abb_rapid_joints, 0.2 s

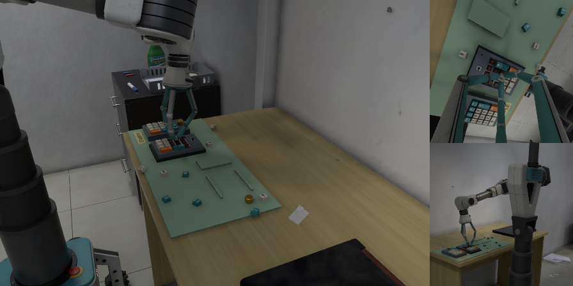R joints 78 24 -103 107 81 -84 -91, 454 -38 58, -16 -13 -98, -99 8 15, 13, tips 0 -11 199, 12 6 199, -12 6 199. Torso joints 401. Base. Camera 222 -960 528, 32 82 -47, 93 -37 -2
MoveAbsJ [77.6,24.2,-103.4,106.8,80.7,-84.3,-91.0], vmax, fine, tool0;
g_MoveTo 12.6;
Set_thumb [0.0,-11.3,198.5];
Set_index [12.2,5.8,199.1];
Set_middle [-11.9,6.0,199.1];
Set_torso [401.3];
Set_base [0.0,0.0,0.0];

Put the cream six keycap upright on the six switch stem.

MoveAbsJ [77.2,24.4,-103.9,106.7,80.8,-84.0,-95.3], vmax, fine, tool0;
g_MoveTo 0.0;
Set_thumb [0.0,-10.0,198.7];
Set_index [7.8,3.9,198.0];
Set_middle [-6.8,3.9,198.0];
Set_base [-0.1,0.2,0.0];
